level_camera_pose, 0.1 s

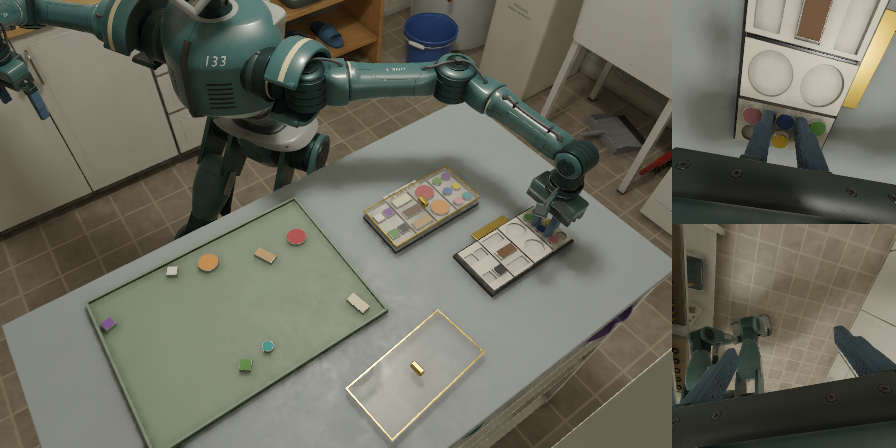R -710 788 943, 0 100 0, -88 0 47, 110. L 454 921 698, 1 100 0, -56 0 83, 25. Base. Camera 958, 0 79 61, 100 0 0
R323697486500600500412500547110 L613730424501600500444500583025 B500500500

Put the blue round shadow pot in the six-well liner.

L612725424501600500445500583025
